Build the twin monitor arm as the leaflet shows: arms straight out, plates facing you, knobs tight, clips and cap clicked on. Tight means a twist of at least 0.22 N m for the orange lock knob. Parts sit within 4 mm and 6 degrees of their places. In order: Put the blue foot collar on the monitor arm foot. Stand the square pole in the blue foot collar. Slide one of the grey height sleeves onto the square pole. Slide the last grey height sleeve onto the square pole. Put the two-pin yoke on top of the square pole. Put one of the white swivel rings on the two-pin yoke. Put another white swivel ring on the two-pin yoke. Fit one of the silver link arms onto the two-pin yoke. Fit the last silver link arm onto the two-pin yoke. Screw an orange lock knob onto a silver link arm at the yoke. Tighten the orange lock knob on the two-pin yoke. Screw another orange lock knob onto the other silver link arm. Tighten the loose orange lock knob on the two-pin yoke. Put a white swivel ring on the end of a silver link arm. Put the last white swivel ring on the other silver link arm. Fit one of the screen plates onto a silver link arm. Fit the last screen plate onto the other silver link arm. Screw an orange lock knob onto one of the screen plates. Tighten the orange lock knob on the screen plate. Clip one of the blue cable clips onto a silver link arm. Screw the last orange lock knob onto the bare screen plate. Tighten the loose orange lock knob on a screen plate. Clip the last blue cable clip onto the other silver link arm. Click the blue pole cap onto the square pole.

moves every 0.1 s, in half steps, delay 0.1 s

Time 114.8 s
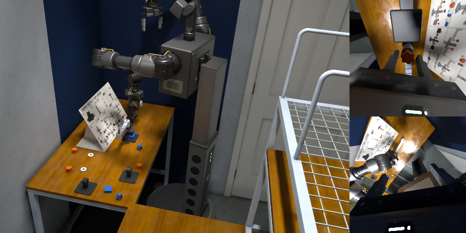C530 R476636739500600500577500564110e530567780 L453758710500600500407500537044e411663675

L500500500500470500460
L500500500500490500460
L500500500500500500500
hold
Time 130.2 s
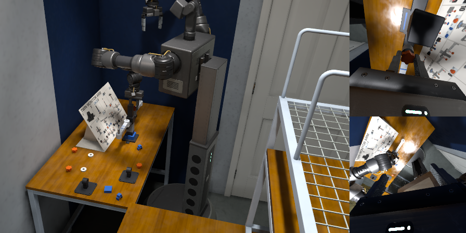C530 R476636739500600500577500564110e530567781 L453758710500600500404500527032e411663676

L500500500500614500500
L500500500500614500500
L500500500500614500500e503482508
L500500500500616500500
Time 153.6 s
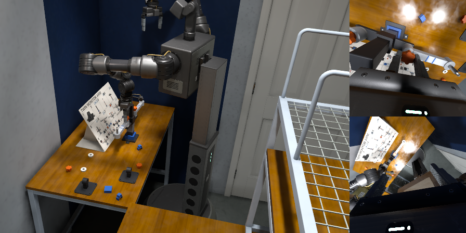C530 R476636739500600500577500564110e530567780 L445758677500600500476500403032e402660645

L500500500500536500500
hold
hold
hold
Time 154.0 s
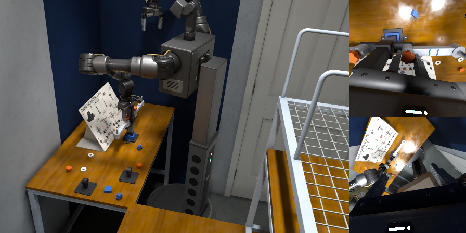C530 R476636739500600500577500564110e530567781 L445758677500600500453500412032e402660645

L502500500500500500512
hold
hold
hold
L500500500500476500500
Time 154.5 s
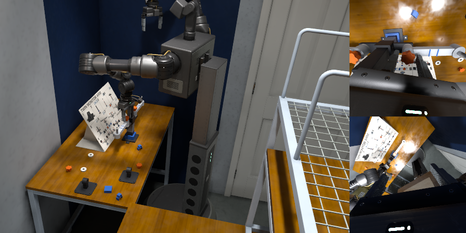C530 R476636739500600500577500564110e530567781 L445758677500600500453500412044e402660645

L500500500500434500500
L500500500500400500500
L500500500500388500500e502496504
L500500500500384500500
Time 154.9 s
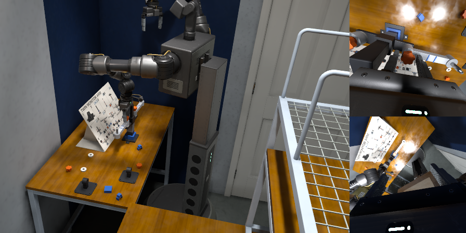C530 R476636739500600500577500564110e530567781 L445758677500600500477500403044e402661645

L500498500500384500500
L500498500500384500500
L500500500500384500500e500496502
L500500500500384500500
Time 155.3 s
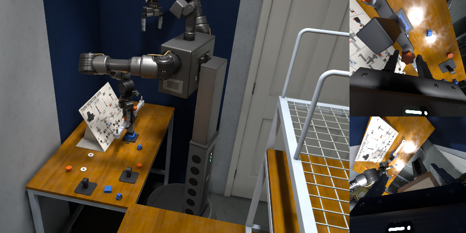C530 R476636739500600500577500564110e530567780 L445758677500600500559500420044e402660645

L500500500500384500500
L500500500500386500500
L500500500500386500500e502496504
L500500500500384500500
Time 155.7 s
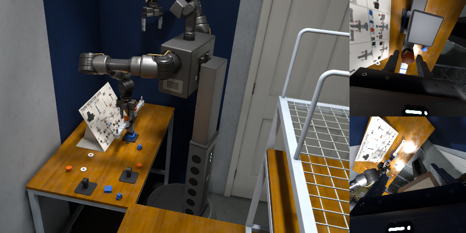C530 R476636739500600500577500564110e530567781 L445758677500600500597500474044e402660645

L502500500500382500500
L500500500500382500500
L500500500500384500500e501492506
L500500500500384500500
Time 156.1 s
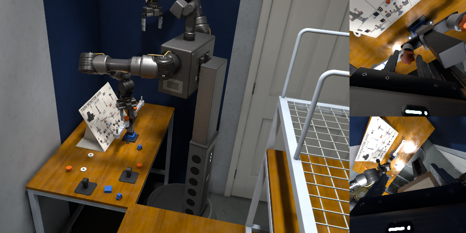C530 R476636739500600500577500564110e530567780 L445758677500600500582500557044e402660645

L500498500500384500500
L500500500500384500500
L500500500500384500500
L500500500500384500500e500496504
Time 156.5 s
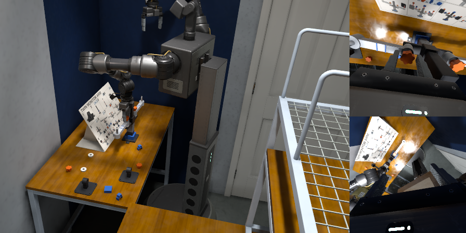C530 R476636739500600500577500564110e530567781 L445758677500600500519500598044e402659646

L500500500500384500500
L500498500500384500500
L500500500500384500500
L500500500500384500500e502498504
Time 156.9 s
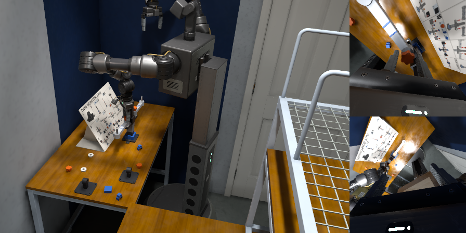C530 R476636739500600500577500564110e530567781 L445758677500600500445500584044e402658646

L500500500500384500500
L500498500500394500500
L502500500500414498500
L502500500500442500460e498496504
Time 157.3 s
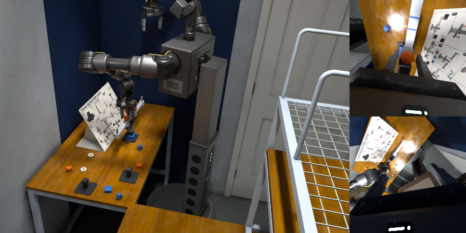C530 R476636739500600500577500564110e530567780 L445758677500600500405499531044e402658647

L500500500500472500460
L500500500500492500460
L500500500500498500465
L500500500500500500500
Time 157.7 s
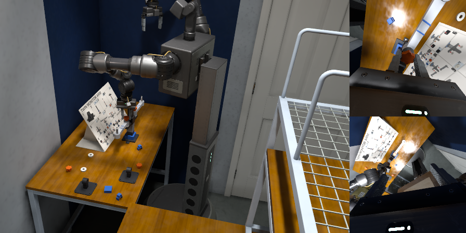C530 R476636739500600500577500564110e530567780 L445758677500600500400500497033e402658647

hold
L500500500500524500500
L500500500500566500500
L500500500500602500500
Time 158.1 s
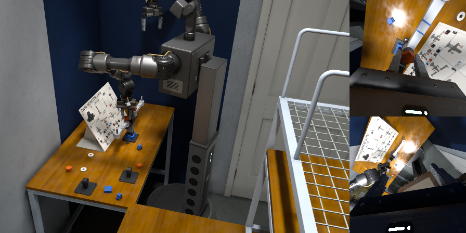C530 R476636739500600500577500564110e530567780 L445758677500600500400500501032e402658647

L500500500500618500500e502500500
L500500500500622500500
L500500500500622500500
L500500500500620500500e502500500
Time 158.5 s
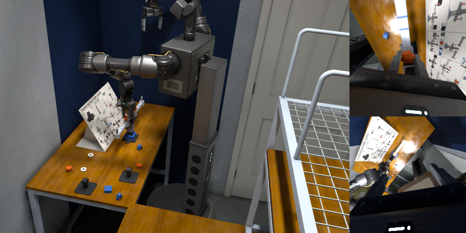C530 R476636739500600500577500564110e531567780 L445758677500600500426500567032e402658646

L500500500500620500500
L500500500500622502500
L500500500500620502500
L500500500500620500500e502500500
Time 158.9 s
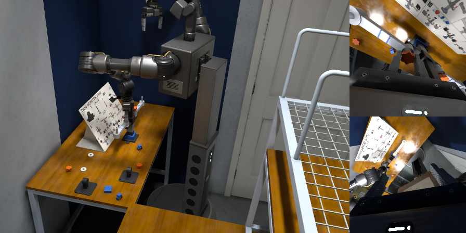C530 R476636739500600500577500564110e531567780 L445758677500600500497500600032e402659646

L500502500500620500500
L500502500500620500500
L500500500500620502500
L500500502500620502500e500502504
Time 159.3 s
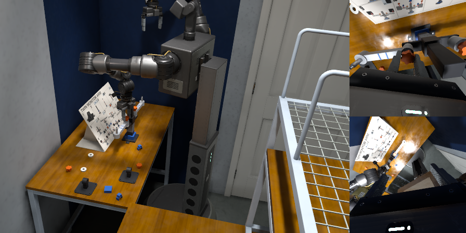C530 R476636739500600500577500564110e530567781 L445758677500600500569500572032e402659646

L500500502500622500500
L500500502500622500500
L502502500500620500500e500502502
L502502500502620500500
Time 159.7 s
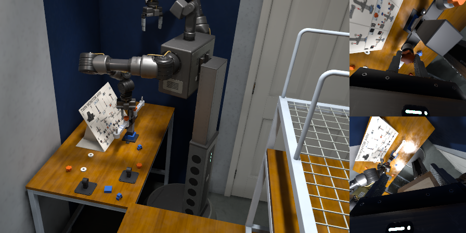C530 R476636739500600500577500564110e530567780 L445758677500600500600500500032e402660646

L502500502500620500500
L502500502500620500500e500504500
L502500502500622500500
L502502500502620500500e500500498
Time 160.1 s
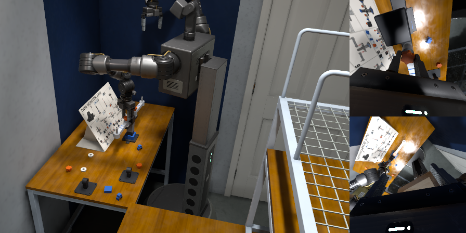C530 R475636739500600500577500564110e530567781 L445758677500600499570500428032e402660646

L502502500500618500500
L502500502500620500500
L502500502500620500500
L500502500500596498500
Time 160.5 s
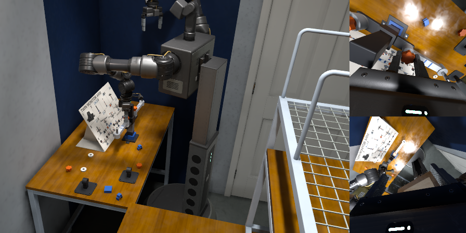C530 R476636739500600500577500564110e530567780 L445758677499600500497500400032e402660646

L500502500500554498500
hold
hold
L502500500500500500500
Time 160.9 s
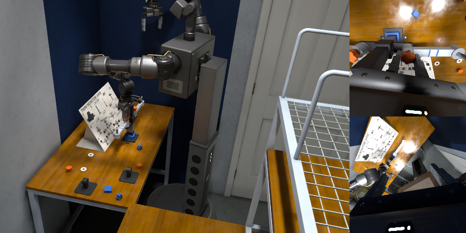C530 R476636739500600500577500564110e530567780 L445758677500600500455500411032e402661645

hold
hold
L500500500500500500512
hold
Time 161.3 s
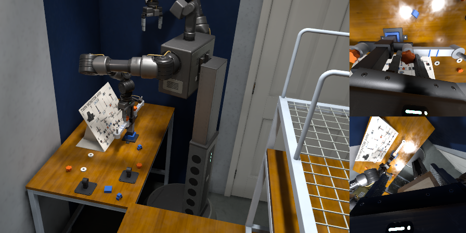C530 R476636739500600500577500564110e530567780 L445758677500600500455500411032e402661645

hold
hold
L500500500500492500500
L500500500500456500500e498494502
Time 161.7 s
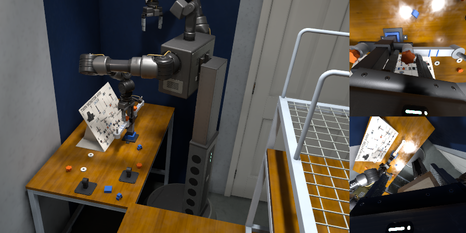C530 R476636739500600500577500564110e530567780 L445758677500600500455500411044e402661645

L500500500500418500500
L500500500500392500500
L502500500500386500500e500498502
L502500500502384500500
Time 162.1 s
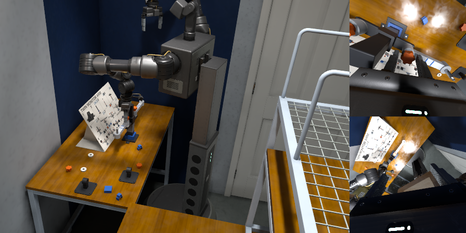C530 R476636739500600500577500564110e530567780 L445759677500600500508500400044e402661646

L500500500502384500500
L500500500500384500500e500498502
L500500500500384500500
L500500500500384500500
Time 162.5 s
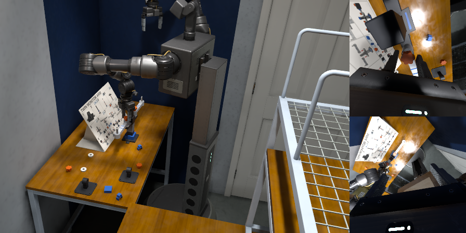C530 R476636739500600500577500564110e530567781 L445759677500600500575500434044e402660645

L500500500500384500500e498496500
L500500500500386500500
L500500500500386500500
L500500500500384500500e500496502
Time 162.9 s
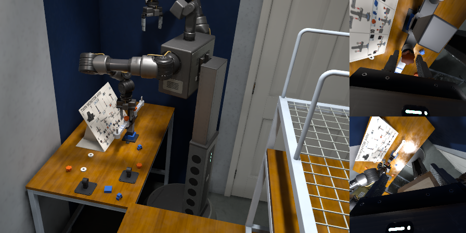C530 R476636739500600500577500564110e530567780 L445759677500600500600500495044e402660646

L500500500500384500500
L500498500500384500500
L502498500500384500500
L502500500500384500500e502498504
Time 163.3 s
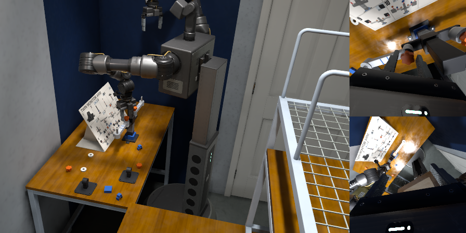C530 R476636739500600500577500564110e530567780 L445758677500600500568500573044e402660646

L500500500500384500500
L498500500500386500500
L500500500500386500500e498494502
L500500500500384500500
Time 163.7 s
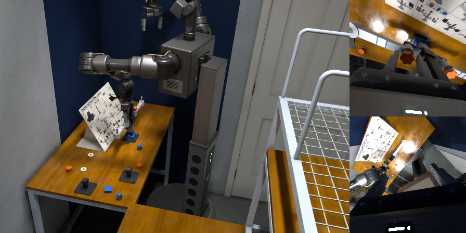C530 R476636739500600500577500564110e530567780 L445759677500600500497500600044e402659646

L500500500500384500500
L500500500500384500500
L500500500500384500500e503496506
L500500500500384500500
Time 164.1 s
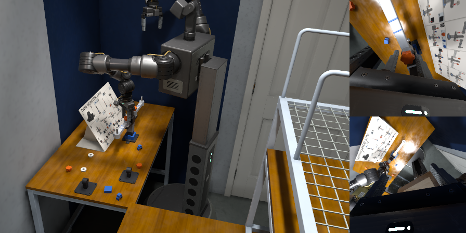C530 R476636739500600500577500564110e530567781 L445759677500600500428500570044e402659646

L500498500500388500500
L502500500500404500500
L502500500500426500460
L500500500500456500460
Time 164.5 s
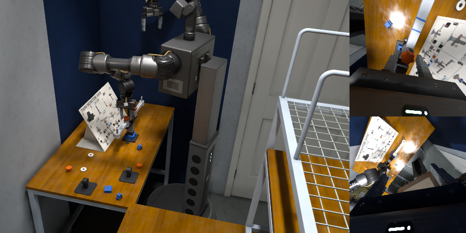C530 R476636739500600500577500564110e530567781 L445759677500600500400500508044e402658647

L500500500500482500460
L500500500500496500461
hold
hold
L500500500500508500500
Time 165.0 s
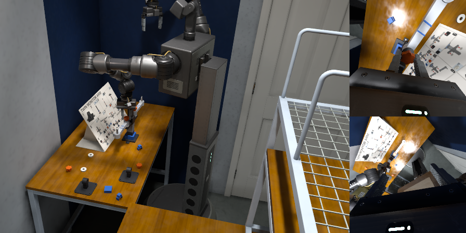C530 R476636739500600500577500564110e530567781 L445759677500600500400500494032e402659647

L500500500500542500500e500498500
L500500500500582500500
L500500500500606500500
L500500500500612500500e500498500
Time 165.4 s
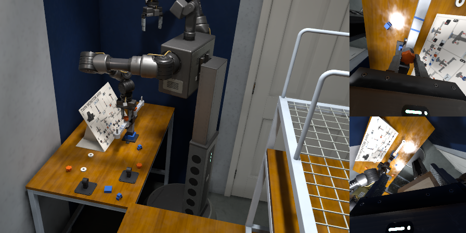C530 R476636739500600500577500564110e530567781 L445759677500600500404500528032e402659647

L500500500500614500500
L500500500500614500500
L500500500500612500500
L500500500500612500500e500498500
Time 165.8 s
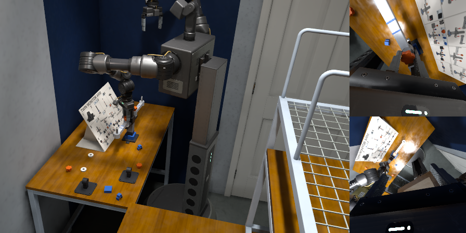C530 R476636739500600500577500564110e530567780 L445759677500600500449500586032e402659646

L500500500500612500500
L500500500500612502500
L500500500500612502500
L500500500500612500500
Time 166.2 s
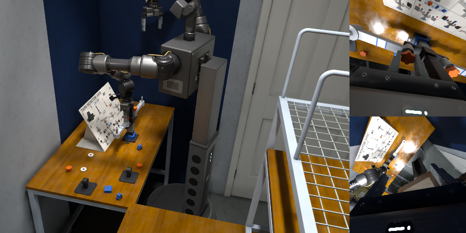C530 R476636739500600500577500564110e530567780 L445759677500600500522500598032e402659646

L500500500500612500500e502500500
L500500500500612500500
L500500500500612502500
L500500500500612502500
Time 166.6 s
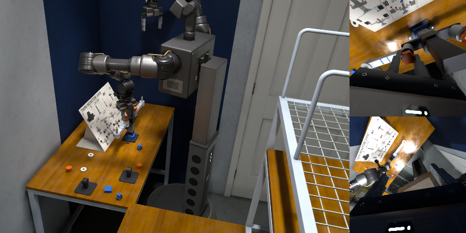C530 R476636739500600500577500564110e530567781 L445759677500600500582500557032e402659646

L500500500500612500500e502500502
L500500500500614500500
L502500500500614500500
L502500500500614500500
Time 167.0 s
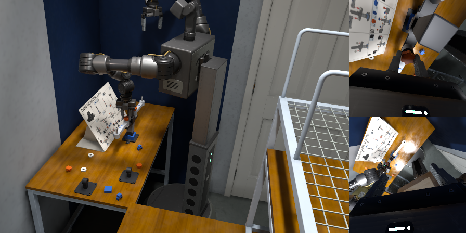C530 R476636739500600500577500564110e530567781 L445759677500600500599500485032e402660645

L502500502500612500500e500498504
L500500502500612500500
L500500502500612500500
L502500500502612500500
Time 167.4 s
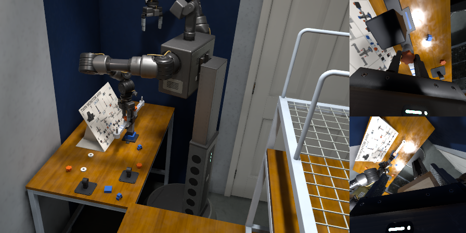C530 R476636739500600500577500564110e530567781 L445759677500600499562499421032e402660646

L502500500502612500500e500500498
L502500500500612500500
L500500502500612500500
L500500502500606500500
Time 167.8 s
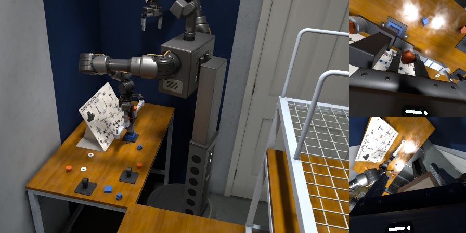C530 R475636739500600500577500564110e530567781 L445759677500600500493500400032e402660646

L500500500500572500500
L500500500500532500500
hold
hold
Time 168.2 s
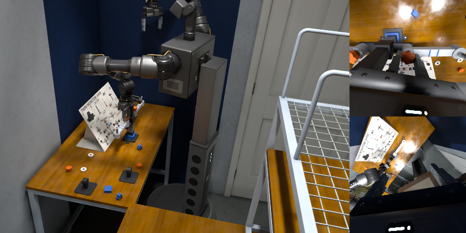C530 R476636739500600500577500564110e530567781 L445759677500600500453500412032e402661645

L500500500500500500512
hold
hold
hold
L502500500500494500500
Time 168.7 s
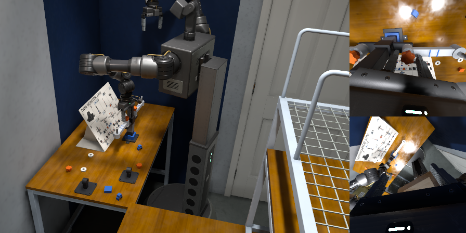C530 R476636739500600500577500564110e530567781 L445759677500600500453500412044e402661645

L502500500500458500500
L500500500500418500500e500496502
L500500500500392500500
L500500500502386500500
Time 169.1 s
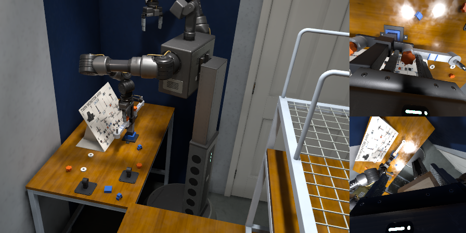C530 R476636739500600500577500564110e530567781 L445759677500600500477500403044e402661645

L500500500502384500500e502494502
L500500500500384500500
L500498500500384500500
L502500500500386500500
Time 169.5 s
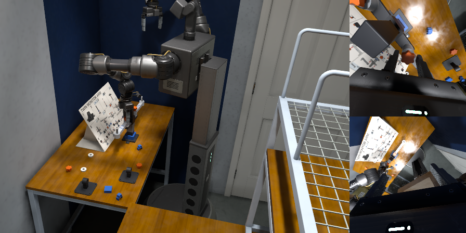C530 R476636739500600500577500564110e530567781 L445759677500600500552500414044e402660646

L500500500500384500500
L500500500500384500500e500498502
L500500500500384500500
L500500500500384500500
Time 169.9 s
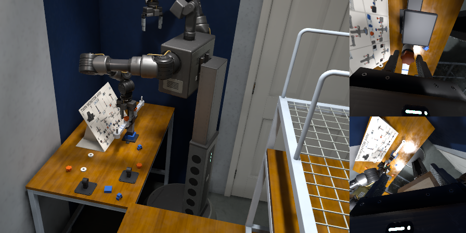C530 R476636739500600500577500564110e530567781 L445759677500600500597500475044e402660646

L500500500500382500500e500496502
L500500500500384500500
L502500500500384500500
L500500500500384500500
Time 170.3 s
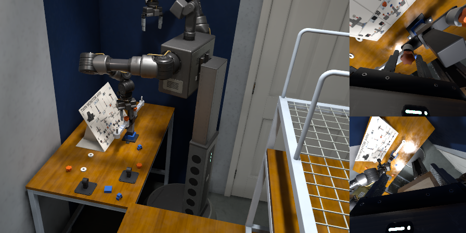C530 R476636739500600500577500564110e530567781 L445759677500600500587500549044e402660646

L500500500500384500500e502496504
L500500500500384500500
L500498500500386500500
L500498500500384500500
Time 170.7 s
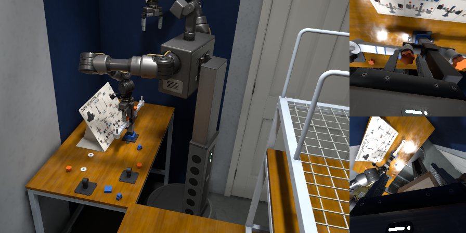C530 R476636739500600500577500564110e530567781 L445759677500600500528500596044e402659646

L500500500500384500500e502496504
L500500498500386500500
L500500500500386500500
L500500500500384500500
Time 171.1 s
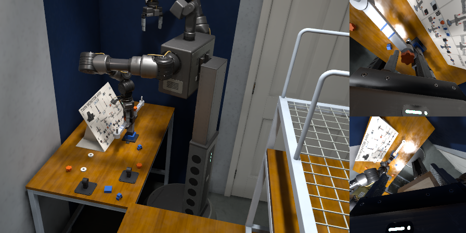C530 R476636739500600500577500564110e530567780 L445759677500600500453500588044e402659646

L500500500500382500500e503496506
L500500500500388500500
L500498500500404500500
L502500500500426500460
